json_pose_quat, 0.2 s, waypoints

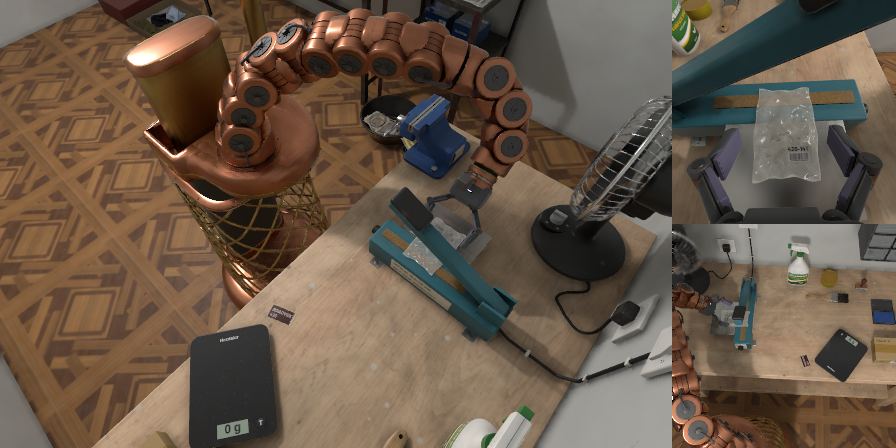R 624 94 103, 0 -77 -64, -100 0 0, 96. Camera 773 -358 837, -39 36 -85, 73 68 -5
{"arm": {"position": [0.624, 0.094, 0.103], "rotation": [0.298, 0.639, -0.642, 0.300], "gripper": 0.096}}

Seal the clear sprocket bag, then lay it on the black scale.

{"arm": {"position": [0.624, 0.092, 0.091], "rotation": [0.297, 0.640, -0.642, 0.299]}}
